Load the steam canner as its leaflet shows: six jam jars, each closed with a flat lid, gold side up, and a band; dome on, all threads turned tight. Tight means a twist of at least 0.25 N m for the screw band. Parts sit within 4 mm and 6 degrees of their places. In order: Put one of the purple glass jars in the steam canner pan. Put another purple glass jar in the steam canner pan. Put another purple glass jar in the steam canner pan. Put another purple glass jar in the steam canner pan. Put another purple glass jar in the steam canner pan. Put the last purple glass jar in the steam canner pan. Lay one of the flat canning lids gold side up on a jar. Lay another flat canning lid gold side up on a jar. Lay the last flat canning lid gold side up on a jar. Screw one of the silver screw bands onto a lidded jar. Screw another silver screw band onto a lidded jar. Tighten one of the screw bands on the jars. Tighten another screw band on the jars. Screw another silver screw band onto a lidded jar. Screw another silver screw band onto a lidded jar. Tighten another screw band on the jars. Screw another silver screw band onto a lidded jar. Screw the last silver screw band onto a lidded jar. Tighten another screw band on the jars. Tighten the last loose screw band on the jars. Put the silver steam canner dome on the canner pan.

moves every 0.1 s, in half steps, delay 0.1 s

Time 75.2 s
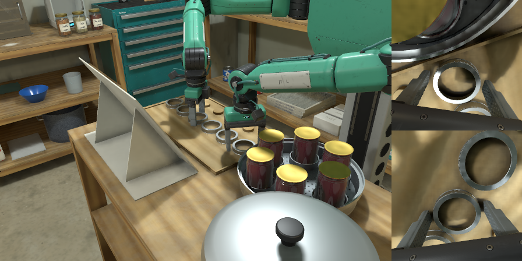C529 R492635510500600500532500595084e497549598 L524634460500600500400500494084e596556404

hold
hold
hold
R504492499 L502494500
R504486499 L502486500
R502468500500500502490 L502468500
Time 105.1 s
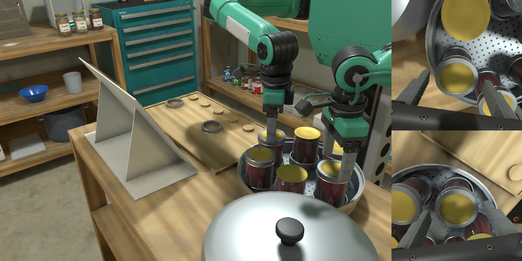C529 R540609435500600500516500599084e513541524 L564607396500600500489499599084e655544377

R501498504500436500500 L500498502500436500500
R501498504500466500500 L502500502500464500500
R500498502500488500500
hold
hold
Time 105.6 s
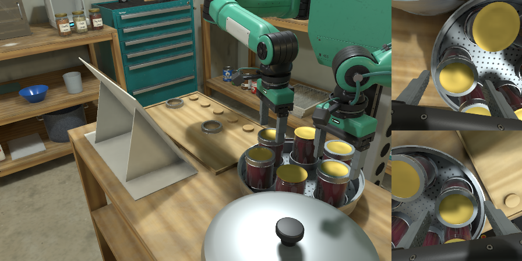C529 R540608435500600500477500597084e513542525 L564607396500600501452499588084e656544377

R503498504500500500469 L500496502500500500469
hold
hold
R500498502 L501498504
R500504502 L501504504
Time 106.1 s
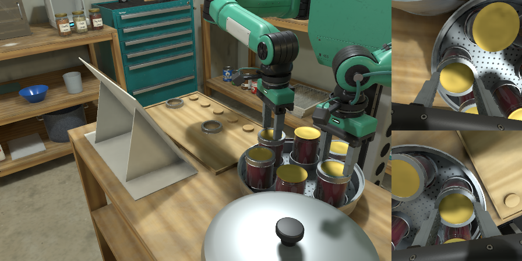C529 R540608435500600500477500597053e513542525 L564607396500600501452499588053e656544377

R500516502 L501514504
R500528502 L500526502
R500536502 L500532502
R500546500500506500500 L500544502500506498500
R500548500502528498500 L500546500502528498500
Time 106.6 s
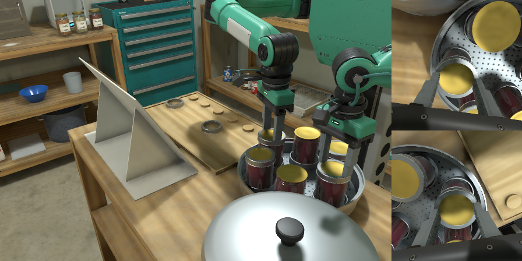C529 R540609435499600499477501597053e513543524 L564608397499600499452500588053e655545377

R500548500502552498500 L502548498502552498500
R502550498502576498500 L502550498501576496500
R500550498500592498500 L504550497501592496500
R500548500500600498500 L503548496501600496500
R500548500500600498500 L503548496501602496500
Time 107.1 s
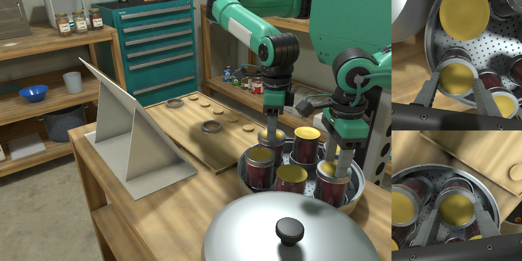C529 R540610435499600499527501596053e514543523 L564608397498600500500500600053e655546377

R500548500500600500500 L503548496499602496500
R500548500500602500500 L501548496500602498500
R498548500500602500500 L501548496500602498500
R498548500500602500500 L502548498500602498500
R498548500502600500500 L502548498500600498500
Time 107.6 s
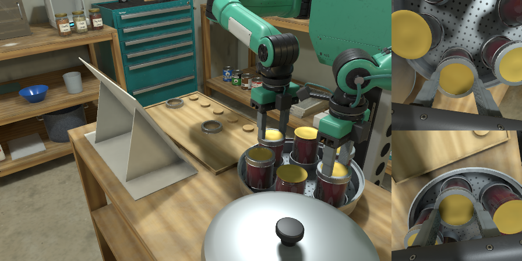C529 R540610435500600499595501530053e514542523 L564609396499600500584501555053e655548377

R498548500502600500500 L502548498500600498500
R498548500502602500500 L502548498500602498500
R498548502502600500500 L502548498502602498500
R500548502502600500500 L502548498502602498500
R500548502502600500500 L502550500502602498500
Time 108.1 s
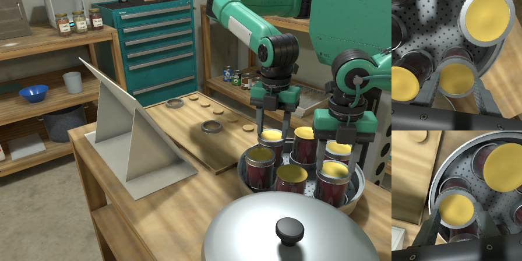C529 R540610435500600499588500453053e514541523 L564609396499600499597501478053e655550377

R500548502504602497500 L502550500502600498500
R500548502504600497500 L504548499502600498500
R500548502502600498500 L504548499501602496500
R500550502502590498500 L504548499501592496500
R498550502502572498500 L504550497501572496500
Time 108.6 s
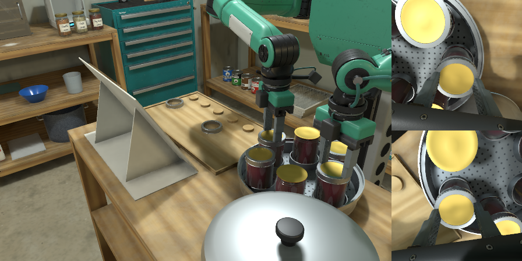C529 R540610435499600499510499401053e515539523 L564609396499600499536500407053e655551377

R500548500502550498500 L505550495499548496500
R498548500502532498500 L503550496499530496500
R498548500502518500500 L503550496499518496500
hold
L505550495
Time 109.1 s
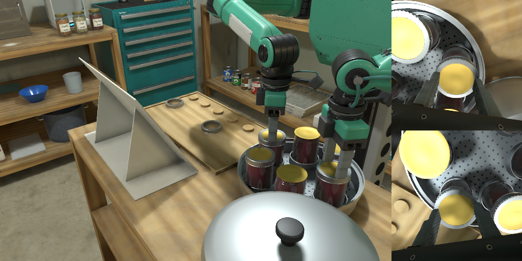C529 R540610435499600500478499402053e515538522 L564609396498600500505500400053e655552377

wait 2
R498550500502504498500
R498550500502510498500
R498548500502514500500
R498550500502514500500
R498550500502510500500
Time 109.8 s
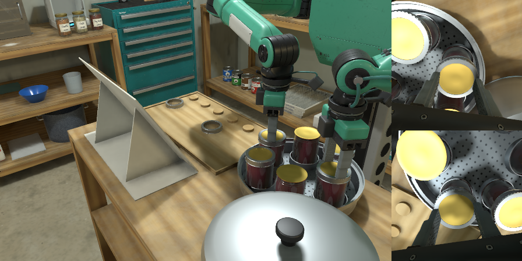C529 R540610435500600500473500404053e515538522 L564609396498600500505500400053e655552377

hold
hold
R500518502 L504520499
R503490506 L504494503
R503478506 L503482506
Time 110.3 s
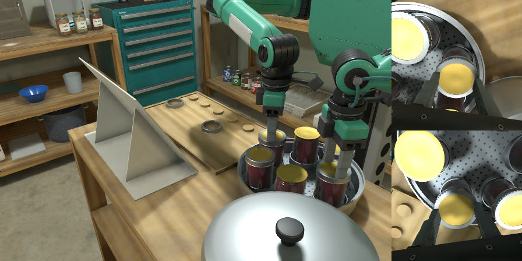C529 R540610435500600500470500405053e515537523 L564609396500600500504500400053e655552377

R503472508 L503474510
R497472521498492500500 L499472520498492500500
R484478534498482500500 L486478530500480500500
R463490557500464500500 L466488551500460500500e452490506
R448498580502448500500 L455496571500442500500e433492511
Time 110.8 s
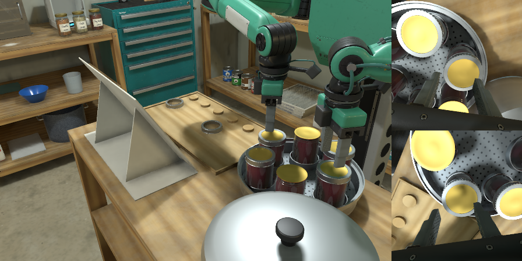C529 R538604440500600500478500402053e513533527 L562603400500600500514500401053e653550377

R436502597500436498500 L445500588500430500500e421498515
R433502606500430498500e467506559 L442502594500424500500e412500520
R432502610500428500500e460510608 L440500597498420500500e404498525
R432502610500426500500 L440502597498420500500e404500533
R430498610500426500500 L440500597500420500500e408498536
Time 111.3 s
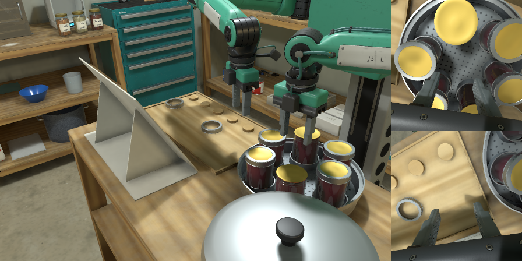C529 R521604465500600500537500407053e502533551 L548603423500600500571499430053e633548381

R432502610502426500500 L440502599500420500500
R432502610500426500500 L440500597500420502500
R432500608500426500500 L440498597500420502500
R434500608500426500500e500510609 L440500597500418502500
R434500608502426500500e506510606 L440502595500418500500
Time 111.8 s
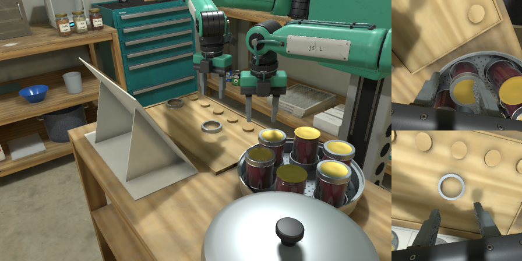C529 R503604493500600500586500450053e497537582 L532603448500600500600500494053e610548392

R432500608502426500500e512514603 L440502595500420500500
R432504608502426500500e517518597 L442504594498420500500
R433516606500426500500e522516592 L442516594498420502500
R433530606500426500500 L442530594500420502500
R435552605502426500500 L444552592500422502500e433528586
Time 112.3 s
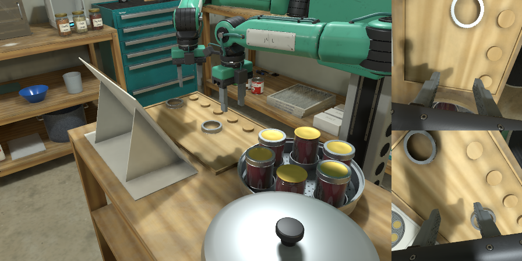C529 R485607521500600499599500514053e501540610 L516606473501600500579500562053e589548411

R437566601502428500500e513518535 L443566590500424502500e439534591
R445572590500438500500e521530550 L450572577500432502500e451542585
R455566573498450502500 L462570562500446502500e465546571
R474550548500468502500 L477550539500466502500e480536547
R487524522500482502500 L488526520501482504500e489518526
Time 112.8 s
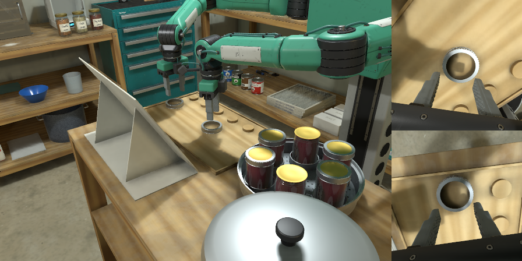C529 R471622542500600500580500560053e507547626 L504621492501600500534499594053e575557432

L498510502
L502502498500498502500
R502498500
hold
L502498500
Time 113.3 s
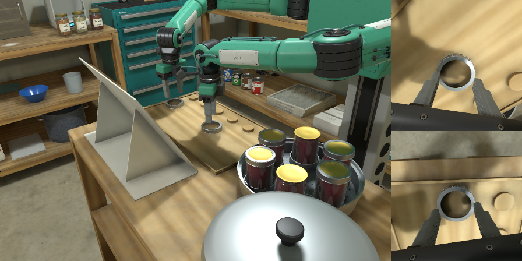C529 R469625545500600500575500566053e508548628 L502625495500600500526500596053e574559435

hold
R506498497
R505498493 L503498496
hold
L504498497
hold
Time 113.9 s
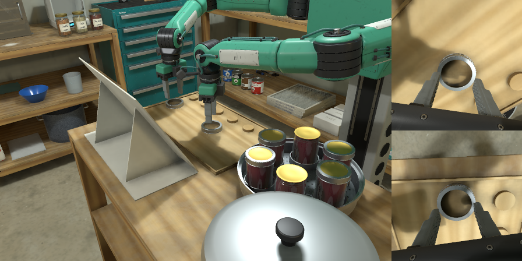C529 R469626544500600500575500566053e507548627 L502625494500600500527500596053e574559435

hold
R504496499500500500531 L504498499500500500531
hold
hold
L502498500
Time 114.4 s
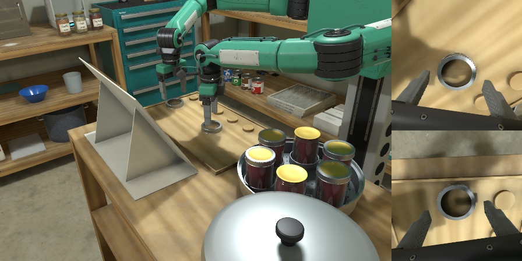C529 R469625544500600500575500566084e507548627 L502625494500600500527500596084e574559435

R502504500 L502502500
R502520500500498500500 L504520499
R502538500 L506536499
R502544500 L504542499
R502538500 L504536499498500500500
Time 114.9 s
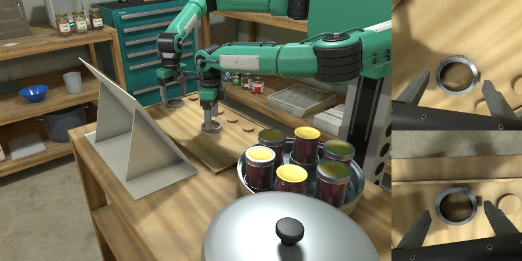C529 R469631544500600500574500567084e507550627 L502630494500600500527500596084e574561435

R502520500 L504520499
hold
hold
hold
R502498500500500500478 L502498500500500500479
hold
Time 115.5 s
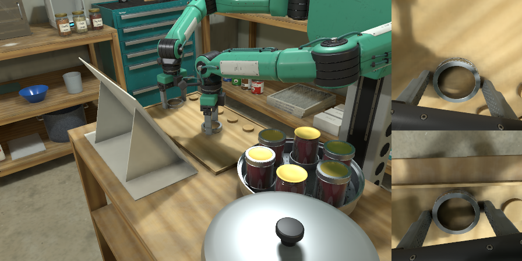C529 R469635544500600500574500567084e506552626 L502634494500600499527501596084e574564436

hold
hold
hold
R504492497 L504494499502498500490
R505484495502498500500 L504486497502496500500
R516464484502488500500 L508466485500488502500
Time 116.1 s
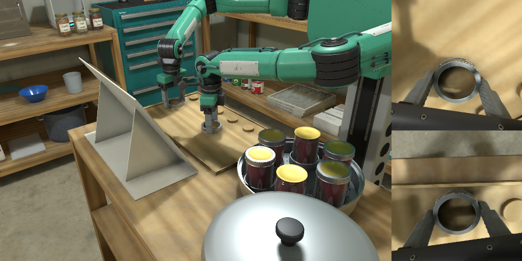C529 R469634544500600500574500567070e506552626 L503633494500600500526500597071e574564436

R534442465500476500500 L514442466500474502500e510464468
R555424440500460500500 L525424444500458500500
R574414418500444500500 L532416425502442500500
R584414404500432500500e475466437 L537416412502430500500
R589416397500428500500e474460425 L538418406500426498500
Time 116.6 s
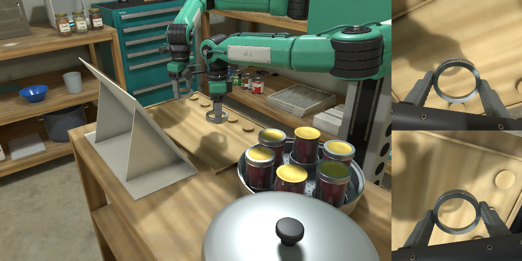C529 R481618530500600500548500588070e504547621 L507617482499600500491499600071e579555424

R590430399500430500500 L538430408500426498500
R591448399500428500500 L538450408500426500500
R591470399500428500500 L538472406500426500500e555484440
R591486397500428498500 L538488406500426500500e555492444
R591496397500428498500 L540496406500424500500e556494448
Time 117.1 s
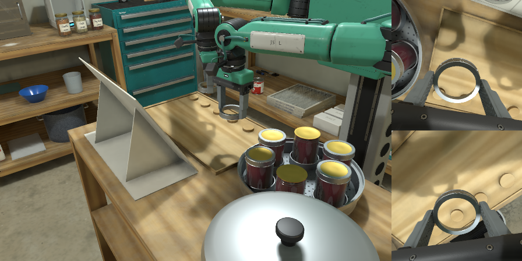C529 R504604504499600500485500599070e498539599 L517604457499600500431500573071e593547407

R589498397500428500500e494496380 L540498408500426500500
R591500399500430500500e500498381 L538498408500426500500
R591496399498430500500e508500378 L538496406500426500500
R591500399498428498500e516508377 L540500406500426500500
R591498399500428500500e524504378 L538500408500426500500
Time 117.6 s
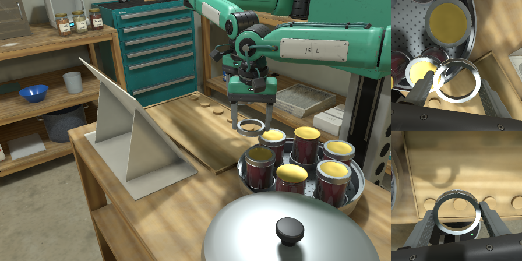C529 R528604478499600500428499569070e497538569 L526603433499600500401499514071e609545393

R590498399500428500500 L538498408498426498500
R590498401498428500500 L538498408498426498500
R590498401498428498500 L538498410498426500500
R590498403498430500500 L537498410500426500500
R579500413500436500500 L534498419500434500500
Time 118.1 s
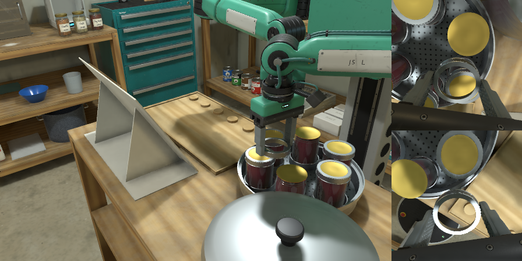C529 R551604452500600500401500511070e506540537 L536604409500600500414500449071e624546385

R567504427500446500500 L527502432498444500500
R546506450498462500500 L518504455498462500500
R525506475498480500500 L509504479498478500500e512500496
R509504493498492498500 L505502493e500494500
L502500502500498500500e498500500
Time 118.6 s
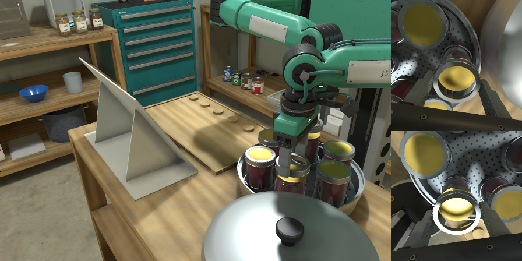C529 R564606437500600500403500476070e518542518 L541605395500600500438500421071e633547381

Le498506500
hold
L500498502
hold
R499498504
R497498506
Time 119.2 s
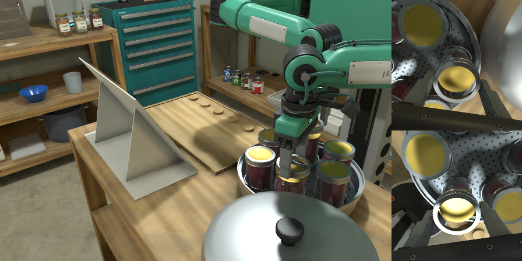C529 R564606437500600500403500475070e518543518 L541605395500600500439500421071e633547381

hold
hold
R501498504
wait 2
R502506502 L500506502
R502518500 L502518502
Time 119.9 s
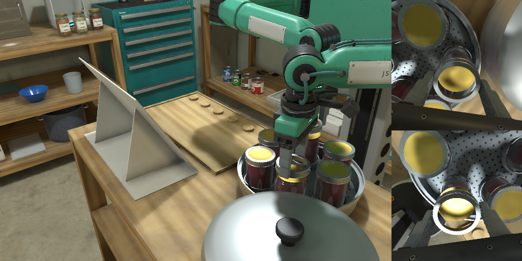C529 R563606437500600500403500475070e517543519 L541605395500600500439500421071e633547381

R502526500 L502524502
R500524502 L502522502
R501518504 L500514502
R500510502 L500514502
R500506502
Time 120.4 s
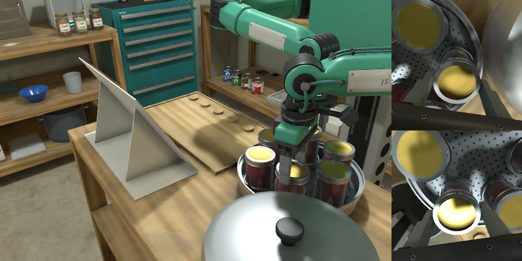C529 R564611437500600500403500475070e518546518 L541609395500600501439500421071e633549381

R500504502500500500500 L500510502
hold
hold
hold
hold
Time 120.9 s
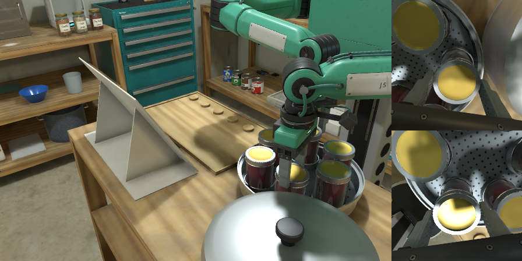C529 R564612437500600500403500475070e518546518 L541611395500600500439500421071e633550381

L499496504
hold
L499498504
hold
hold
hold
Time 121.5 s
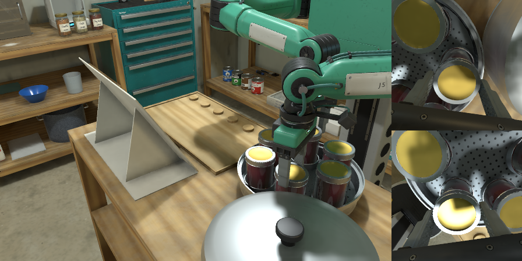C529 R564612437500600500403500475070e518546518 L541611395500600500439500421071e633550381

L500500502
hold
hold
R500506502500528500500 L502506502500528500500
R500508502500560500500 L502510502500558500500
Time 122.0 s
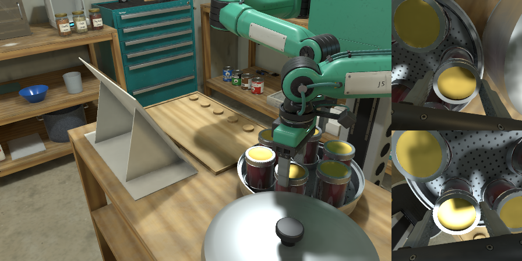C529 R564612437500600500403500476070e518546518 L541611395500600499438500422071e633550381

R500508502500588500500 L502510502502588500500e498504500
R500508502500606500500 L502510502502606500500e498500500
R500508502500616500500 L500510502502616500500
R500508502500620500500 L500510502502620500500
R500508502500620502500 L500510502502620498500e496506501
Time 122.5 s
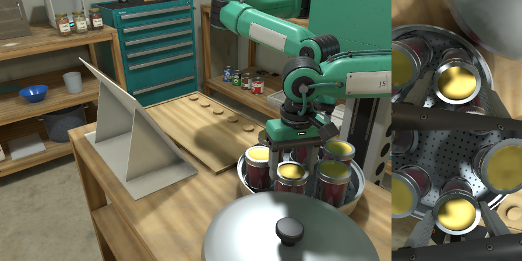C529 R564612437500600500419500559070e518545518 L541611395499600500400499496071e633549381

R500508502500618502500 L502510502500620498500e496502501
R500508502500618500500 L502510502500620498500e496504501
R500508502500618500500 L502510502502618498500e494508503
R498508502500620500500 L500510502500618498500e494506501
R498508502500618500500 L501510504500618498500e492504503
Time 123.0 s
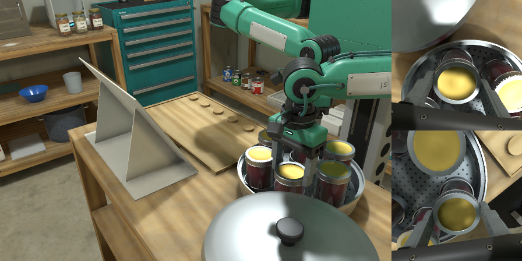C529 R564612437500600500511500599070e518544517 L541611395499600500448499585071e633550381

R498508502500618500500 L501510504500618498500e492504501
R498508502500618500500 L502510502500620498500
R501508504500618500500 L502510502500620498500
R501508504500618502500e504488497 L503510504500618498500
R501508504500620500500 L503510504498618498500e492500501
